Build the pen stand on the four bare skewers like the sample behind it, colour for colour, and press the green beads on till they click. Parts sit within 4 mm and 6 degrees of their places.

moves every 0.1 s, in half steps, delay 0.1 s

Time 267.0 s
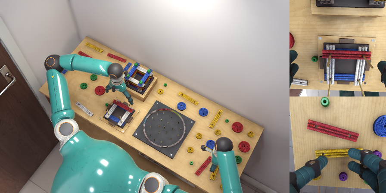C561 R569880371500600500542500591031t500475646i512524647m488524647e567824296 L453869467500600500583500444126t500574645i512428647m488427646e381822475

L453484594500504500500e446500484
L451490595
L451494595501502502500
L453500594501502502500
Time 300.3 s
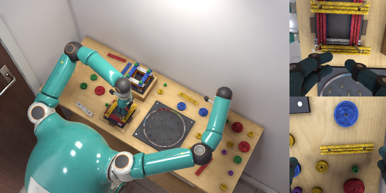C561 R577884432500600500556500583126t500426646i512572647m488573646e546828365 L466869439500600500555500584015t500518646i512485647m488486647e408812486

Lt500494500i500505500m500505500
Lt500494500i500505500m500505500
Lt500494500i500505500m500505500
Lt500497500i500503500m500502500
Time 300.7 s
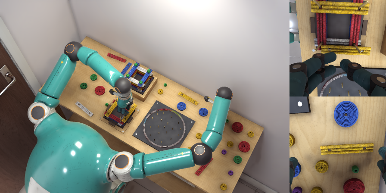C561 R577884432500600500556500583126t500426646i512572647m488573646e546828365 L466869439500600500555500584002t500511646i512491647m488491647e408812486

L494498506t500510500i500489500m500489500
L483494511t500519500i500480500m500480500
L469488522t500525500i500474500m500474500
L454484532t500527500i500472500m500472500
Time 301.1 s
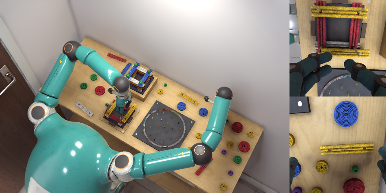C561 R578884432500600500556500583126t500426646i512572647m488573646e546828365 L462868441500600500555500584035t500527646i512475647m488475647e404812488

L454484532t500527499i500472499m500472499
L465488524t500527499i500472499m500472499
L482494512t500527499i500474499m500474499
L493498504t500519501i500478500m500478500
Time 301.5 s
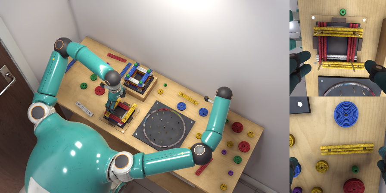C561 R577884432500600500556500583126t500426646i512572647m488573646e546828365 L454865446500600500555500584111t500565646i512437647m488437647e395811492

Lm500487500
Lt500505500
Lt500503499
hold
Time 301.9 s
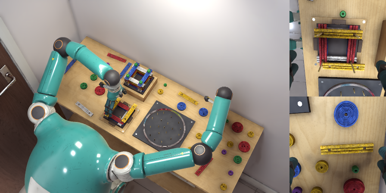C561 R577884432500600500556500583126t500426646i512572647m488573646e546828365 L454865446500600500555500584126t500573646i512427647m488427647e395811492

L502496499500506500500
L502490499500514500500
L500484500500528500500
L500480500500546500500
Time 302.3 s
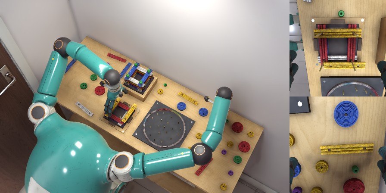C561 R577884432500600500556500583126t500426646i512572647m488573646e546828365 L454863446500600500568500573126t500574646i512427647m488427647e395811492

L503480501500556500500
L506480499500562500500e506502499
L508482498500566500500
L510482497500568500500
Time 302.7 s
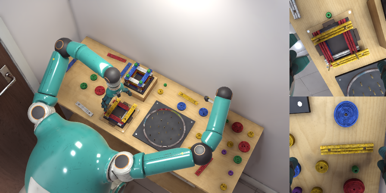C561 R577884432500600500556500583126t500426646i512572647m488573646e546828365 L455858446500600500594500533126t500574646i512427647m488427647e397812492

L514490497500566500500
L518500495500566500500
L518506495500566500500
L516510496500566500500
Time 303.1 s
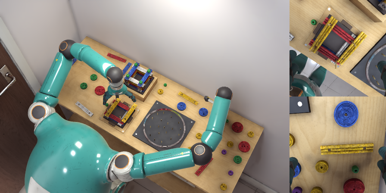C561 R577884432500600500556500583126t500426646i512572647m488573646e546828365 L458858445500600500599500490126t500574646i512427647m488427647e402816491

L515514494499566498500
L513514495500566500500e512510498
L513514495500568500500e504492495
L513514495500568500500e509500495
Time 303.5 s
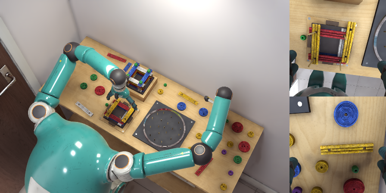C561 R577884432500600500556500583126t500426646i512572647m488573646e546827365 L462861444500600500582500442126t500574646i512427647m488427647e405818491

L512516496500566500500e512518501
L512518498500566500500e517522498
L514516497500566500500
L512516496500566500500
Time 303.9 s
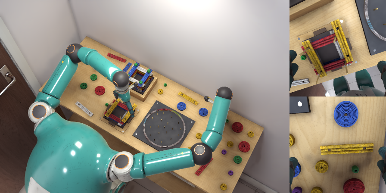C561 R577884432500600500556500583126t500426646i512572647m488573646e546828365 L464865443500600500543500410126t500574646i512427647m488427647e409822490

L512516496499566498500e504500498
L512518496500566500500e504494495
Re497492499 L512516496500566500500
L512518496500568500500
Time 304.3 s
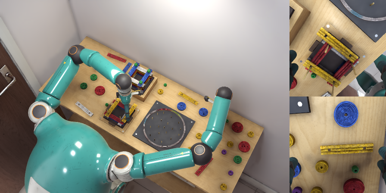C561 R577885432500600500556500583126t500426646i512572647m488573646e546827365 L467868443500600500494500400126t500574646i512427647m488427647e410824490

L510516497500564500500
L510518497500560500500
L511514499500548500500
L510514497500532500500
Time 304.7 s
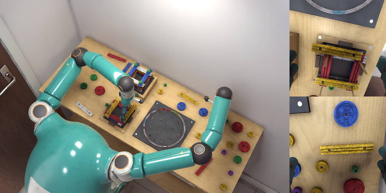C561 R577884432500600500556500583126t500426646i512572647m488573646e546826365 L469872442500600500452500412126t500574646i512427647m488427647e413828489

L506510499500516500500
L502504499500506500500
hold
hold
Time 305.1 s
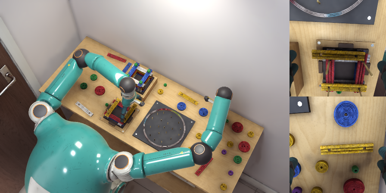C561 R577884432500600500556500583126t500426646i512572647m488573646e546826365 L470873442500600500445500416126t500574646i512427647m488427647e414829489

hold
L496508502
L493518504
L491534505
L491546505
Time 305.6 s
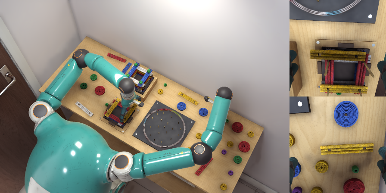C561 R577884432500600500556500583126t500426646i512572647m488573646e546826365 L469879443500600501445500416126t500574646i512427647m488427647e413832490

L494544501
L498536501
L500524500
L500514500
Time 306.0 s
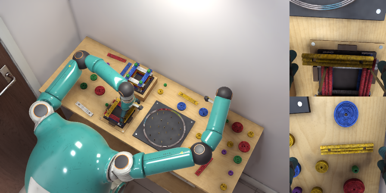C561 R577884432500600500556500583126t500426646i512572647m488573646e546826365 L468886443500600501445501416126t500574646i512427647m488427647e412837491

hold
hold
hold
Lt500495500i500504500m500505500
hold
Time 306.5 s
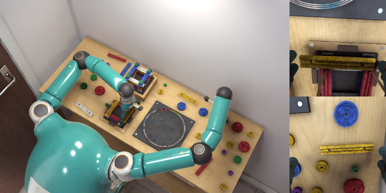C561 R577884432500600500556500583126t500426646i512572647m488573646e546826365 L468886443500600500445500416124t500571646i512430647m488431647e412837491

Lt500496500i500504500
Lt500496500i500504500m500504500
Lm500504500
Lt500501500i500503500m500501500
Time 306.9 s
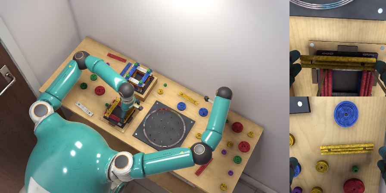C561 R577884432500600500556500583126t500426646i512572647m488573646e546826365 L468886443500600500445500416117t500568645i512433647m488434647e412837491

Lt500499501i500501500
Lt500494502i500502501m500503501
Lt500489503i500504502m500507502
Li500506502
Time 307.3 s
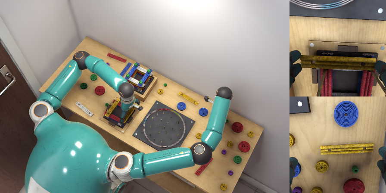C561 R577884432500600500556500583126t500426646i512572647m488573646e546826365 L468886443500600500445500416116t500567646i512434647m488434647e412837491

L502496499i500507501m500508501
L502488499t500492501
L502474499
L502458499
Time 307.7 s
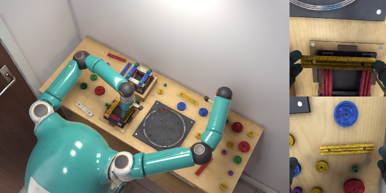C561 R577884432500600500556500583126t500426646i512572647m488573646e546826365 L469882443500600500445500416115t500567646i512435647m488435647e412835491

L497448499
L492446498
L482454501
L470464500e475470509
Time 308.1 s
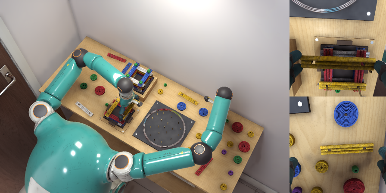C561 R578884432500600500556500583126t500426646i512572647m488573646e546826365 L466871442500600500445501416115t500567646i512435647m488435647e411829490

L466478500498502501500e469464510
L472492499e476472506
L481500499e484484504
hold
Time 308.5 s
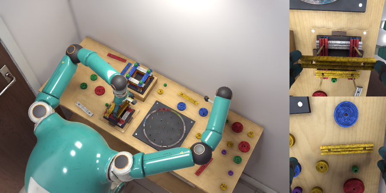C561 R577884432500600500556500583126t500426646i512572647m488573646e546826365 L460869442500600500445500417115t500567646i512435647m488435647e406823492

hold
hold
R506506506502500499500 L504504495
R511516512 L510506493
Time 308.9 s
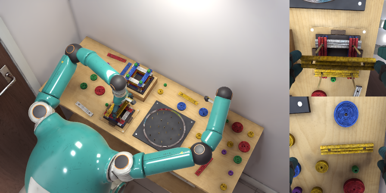C561 R578885433500600500556500583126t500426646i512572647m488573646e546827365 L461869442500600500445500417115t500567646i512435647m488435647e406823492

R516534516 L512506493
R518548520500498500500 L509504495
R511550512 L504508498
R505542504 L500512500
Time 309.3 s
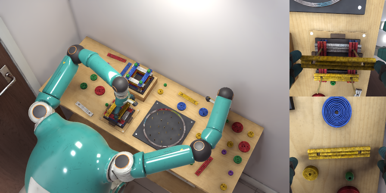C561 R581895436500600500555500584126t500426646i512572647m488573646e546831370 L463871441500600500445500417115t500567646i512435647m488435647e408824491

R500530500 L500514500
R500518500 L500516500
R500508500 L499524498
Rt500501500 L499534498
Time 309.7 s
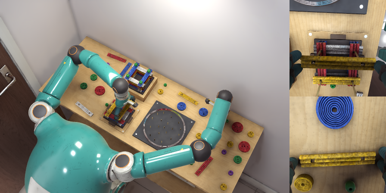C561 R581898436500600500555500584126t500425646i512572647m488573646e546833370 L462876440500600500445500417115t500567646i512435647m488435647e408826491

L500546500
L500550500
L500540500
Rt500502500 L500524500
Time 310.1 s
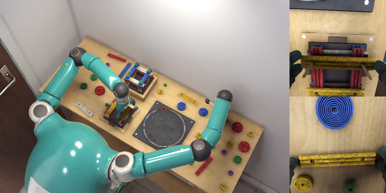C561 R581898436500600500555500584126t500425645i512572647m488573646e546833370 L462885441500600500445500417115t500567646i512435647m488435647e409832492

L500512500
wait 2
Rt500502501
Rt500507501i500496500m500495500 Lt500494501i500504501m500506501
Ri500495500 L500498500t500498501i500501501m500502501
Ri500495500m500495500 L500494500t500501500i500499500m500499500
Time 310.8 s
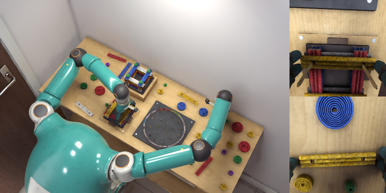C561 R581898436500600500555500584123t500428645i512569647m488569647e546833370 L462886441500600500445500417116t500567646i512434647m488434646e409833493

Rt500506501i500495500m500495500 L500484500t500502500i500498500m500498500
Ri500495500m500495500 L501470502500496500500t500503500i500497500m500497500
Ri500495500m500495500 L502446504500480500500t500503500i500497500m500497500
Rt500501501i500499500m500499500 L502424504500460500500i500499500m500497500
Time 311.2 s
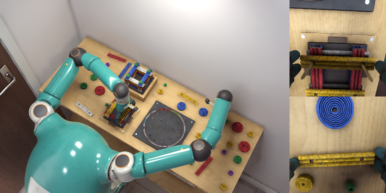C561 R581898436500600500555500584117t500430645i512565646m488565646e546833370 L462881441500600500447500415122t500570646i512431647m488431646e408829492

Rt500505502i500497501m500497501 L501424506501446502500e490440490
Rt500510503i500495502m500495502 L499434510501436502500i500499500
Rt500512503i500493502m500493502 L498440513500432500500i500499500
R500502500 L500444516500432500500
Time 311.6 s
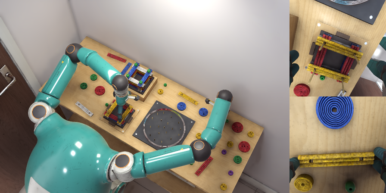C561 R581898436500600500555500584116t500431645i512564647m488564647e546833370 L462865442500600500488500401125t500572646i512430647m488429646e405817490

R500492500i500492501m500492501 L499448523501432502500
R497480499 L498450526501432502500
R478472498500498500500 L497454531500434500500
R457470496500494500500 L494458540500434500500e470466498
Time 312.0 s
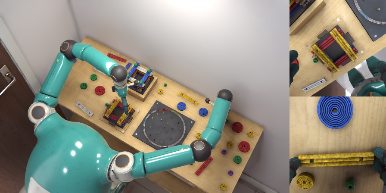C561 R579894436500600500554500584115t500431646i512563647m488563647e546831369 L462852448500600500544500410125t500572646i512429647m488429646e401810489

R431468494500482500500 L494466547501432502500
R409470495500470500500 L494476551501432502500
R398472496500464500500 L493486554500432500500
R395472500500460500500 L492492557500434500500
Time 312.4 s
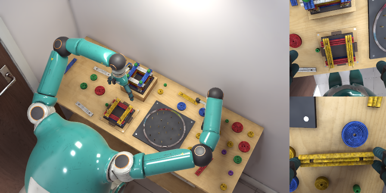C561 R561888435501600500537499593114t500431646i512563647m488563647e546827361 L460846459499600499583500445125t500572646i512429647m488429646e394805490

R395474504500458500500e495480491 L492500557500434500500
R395476507498456501500 L492506557500432500500
R396474509498456501500 L492510557503432501500e472496506
R395476512499458503500 L494514556503432501500e475496504
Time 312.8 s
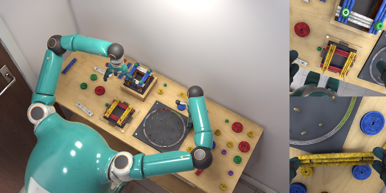C561 R540883435501600500509499600114t500432646i512563647m488563647e545823361 L458847470500600498599500487125t500572646i512429647m488429646e388805492

R395478516499458503500 L493516554500434500500e476500506
R396478518498458501500 L493520554500434500500
R397478520500458500500 L493522554500432500500
R396480522500458500500 L493524554500432500500
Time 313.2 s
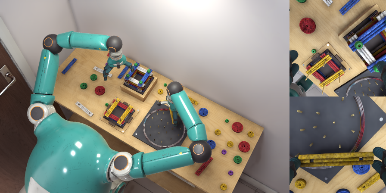C561 R517877438501600500476500597114t500432646i512563647m488563647e544821370 L456851482500600498593500537125t500572646i512429647m488429646e383806493

R398478526500458500500e482482567 L492524552502434499500
R397480528498458501500e476480572 L493526549502434499500
R398482530499458503500e469484578 L492526552500432500500
R399482532501456502500e462486582 L494528551500432500500
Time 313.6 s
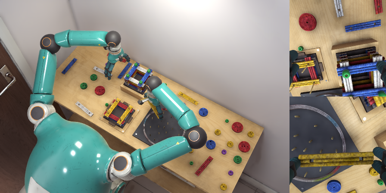C561 R491873444501600500443500582114t500432646i512563647m488563647e538817386 L454857495501600498557500582125t500572646i512429647m488429646e380808495

R399482536500456500500e458486582 L493528549502432499500
R400486538500460500500e448488585 L493530549502434499500
R408490541500466500500 L493530549502434499500
R418496538500472500500 L494530549502432499500
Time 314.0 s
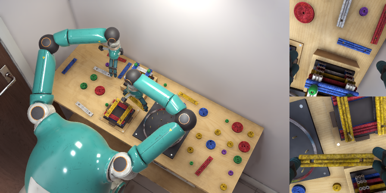C561 R472869451501600500423500563114t500432646i512563647m488563647e526814404 L453862505502600500515500599125t500572646i512429647m488429646e378810496

R443504529501482502500 L494530547500432500500
R468508517501492502500 L494530547500432500500e499508503
R488506507 L494532547502434499500e501504502
L495532546502434499500
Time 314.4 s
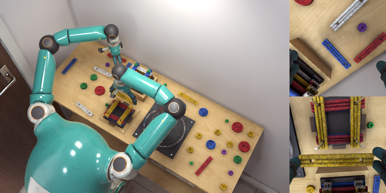C561 R461870456500600500416500554114t500432646i512563647m488564647e520815411 L451869516502600501463500593125t500572646i512429647m488429646e378812497

L494532547502432499500
L493534549502432499500
L493536554502438499500
L493538554502444499500
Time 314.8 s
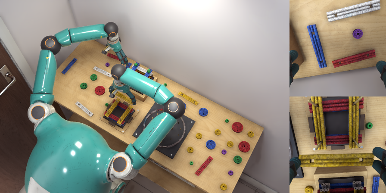C561 R461870456500600500416500554114t500432646i512563647m488564647e521815411 L450877527502600502422500563125t500572646i512429647m488429646e380816498

L493532545502462499500
L495522532500480500500
L498510517500492500500
hold
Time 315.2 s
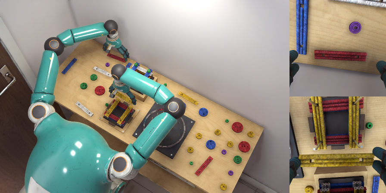C561 R461870456500600500416500554114t500432646i512563647m488564647e521815411 L448883536502600503409500542125t500572646i512429647m488429646e382819499

hold
hold
R493506495500498500500
R487508489500496500500
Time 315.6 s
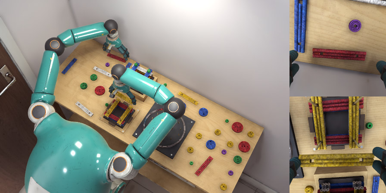C561 R460871456500600500416500554114t500432646i512563647m488564647e521815411 L449883536502600503409500542125t500572646i512429647m488429646e382819499

R489508488500496500500
R493506490t500509502m500491502
R495508496500498500500
R497512499
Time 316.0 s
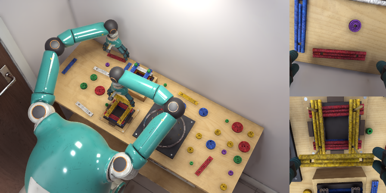C561 R459872454500600501414500552114t500432646i512563647m488563647e520816412 L449883536502600503409500542125t500572646i512429647m488429646e382819499

R500514500 L500502500
R502516499
R500522500
R501530502e501506502
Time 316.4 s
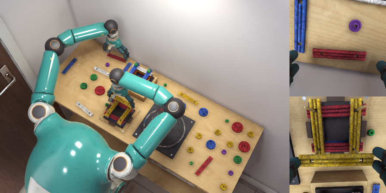C561 R459876454500600500414500552114t500432646i512563647m488563647e521818413 L449883536502600503409500542125t500572646i512429647m488429646e382819499

R501538502e502512504
R500540500
R500534500
R500520500
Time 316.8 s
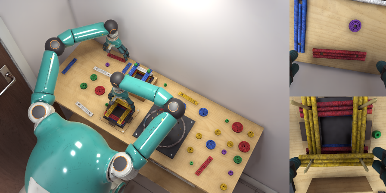C561 R459885454500600500414500552114t500432646i512563647m488563647e521821413 L449883536502600503409500542125t500572646i512429647m488429646e382819499

R500510500
hold
hold
hold
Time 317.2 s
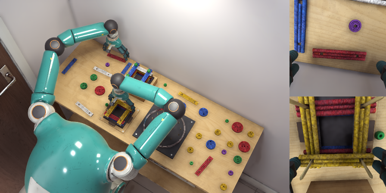C561 R459886454500600500414500552114t500432646i512563647m488563647e521822414 L449883536502600503409500542125t500572646i512429647m488429646e382819499

R500498500t500504501i500496501m500496501
R500494500t500499500i500500501m500500501
R500484500t500499500i500502500m500502500
R500470500t500498500i500503500m500503500
